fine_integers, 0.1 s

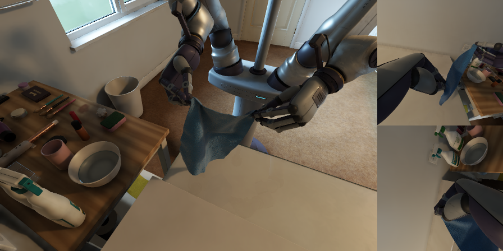R 668 4 1116, 65 76 -5, 58 -53 -62, 0, tips 16 45 136, 22 53 137, 6 52 138, -12 52 134. L 542 145 1022, 16 -75 -64, -97 -22 1, 0, tips 16 -44 137, 23 -55 138, 5 -52 138, -12 -52 134. Camera 924 191 1358, -56 -40 -73, -54 84 -5
66846,441,111573,-17589,-1735,-12176,0,1576,4510,13637,2250,5255,13727,550,5233,13844,-1187,5227,13363,54166,14534,102182,19144,-15165,8836,0,1604,-4440,13725,2269,-5484,13803,550,-5197,13800,-1189,-5240,13351

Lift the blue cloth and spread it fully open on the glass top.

67846,317,110364,-17642,1225,-12004,0,2024,7410,12303,2072,3522,12915,550,4314,13315,-1239,5297,13364,58570,17940,102780,20369,-16485,8125,2,2043,-7648,12267,2087,-3594,12967,550,-4301,13285,-1241,-5310,13353
